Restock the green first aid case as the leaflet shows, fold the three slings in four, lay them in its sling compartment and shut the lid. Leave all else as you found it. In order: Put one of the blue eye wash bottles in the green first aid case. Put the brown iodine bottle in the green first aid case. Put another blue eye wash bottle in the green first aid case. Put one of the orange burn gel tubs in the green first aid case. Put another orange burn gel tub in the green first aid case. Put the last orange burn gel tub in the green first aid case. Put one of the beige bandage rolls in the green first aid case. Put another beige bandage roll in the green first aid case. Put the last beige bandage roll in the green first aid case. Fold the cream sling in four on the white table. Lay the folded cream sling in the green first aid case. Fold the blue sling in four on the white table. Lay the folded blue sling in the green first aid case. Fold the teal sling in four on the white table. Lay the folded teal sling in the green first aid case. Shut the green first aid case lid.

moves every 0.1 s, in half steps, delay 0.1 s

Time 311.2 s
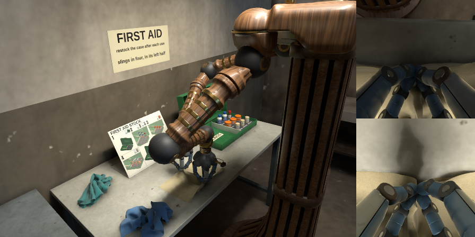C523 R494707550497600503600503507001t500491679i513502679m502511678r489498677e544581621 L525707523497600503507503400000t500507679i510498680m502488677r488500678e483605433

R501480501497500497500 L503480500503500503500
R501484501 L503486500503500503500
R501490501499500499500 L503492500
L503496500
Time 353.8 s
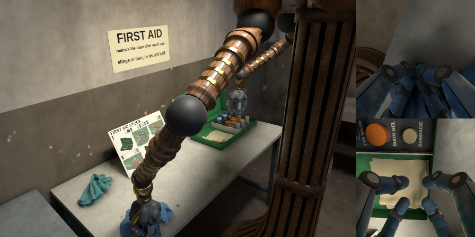C523 R596670661492600500506500400037t500471679i529500679m500528679r472500679e688542668 L457712439499600495411497454000t500509680i511501680m499490679r490499678e503559396

L499448501503500500500
L500448506506500500500
L501450510506500497500
L497448508506502497500
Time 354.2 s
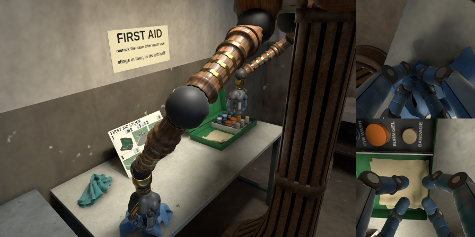C523 R596670661492600500506500400037t500471679i529500679m500528679r472500679e688542668 L457701440498600496411496454000t500509680i511502680m500490679r490499678e503552391

L498448516507502499500i462498472
L499448513508502500500
L499450513510502499500
L500450514509502497500
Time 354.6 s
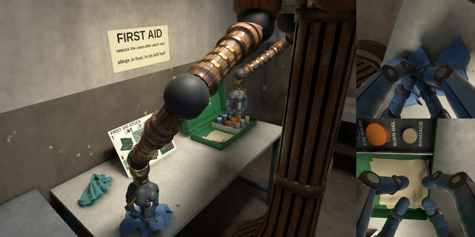C523 R596670661492600500506500400037t500471679i529500679m500528679r472500679e688542668 L456689443499600501410499456000t500509680i511502681m500490679r490499678e504543387

L498450516507502499500
L499454513507500499500
L499462510507500499500
L500474508
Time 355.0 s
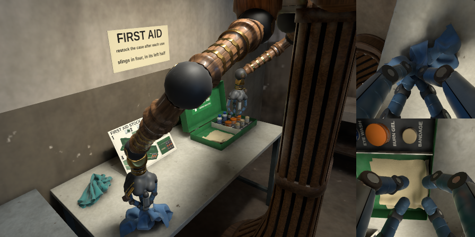C523 R596670661492600500506500400037t500471679i529500679m500528679r472500679e688542668 L455679446500600507410503457000t500509680i511502681m500490679r490499678e504536385

L500482503503502497500
L501492501
hold
hold
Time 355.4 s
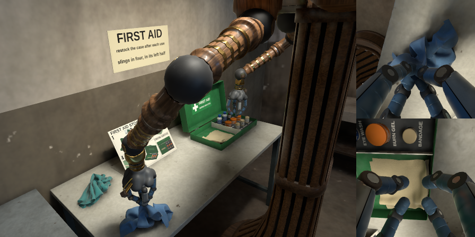C523 R596670661492600500506500400037t500471679i529500679m500528679r472500679e688542668 L455675447501600509410505457000t500509680i511502681m500490679r490499678e504533384

L501498499
hold
R501498499t500497500i503500500m500503500r497500500 L503498500501500501500
R497498494t500492500i508500500m500508500r491500500 L503494503
R493498487499500501500t500487500i514500500m500514500r486500500 L503486506503500500500
